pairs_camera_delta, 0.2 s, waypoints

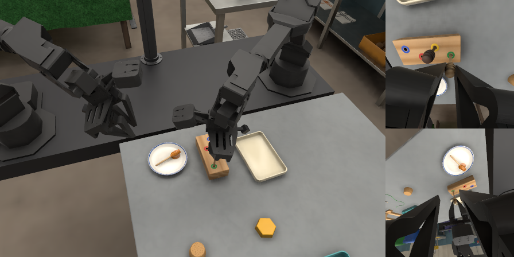R -132 -1 601, 50 55 67, -4 -76 65, 31. L 56 61 677, -12 64 76, -5 76 -65, 14. Camera 647, 1 -65 -76

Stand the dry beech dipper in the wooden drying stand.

R: position x=+0 y=+0 z=+0 | L: position x=+0 y=+2 z=+3 rotation rx=+0.1 ry=+0.0 rz=+0.0 grip=-10
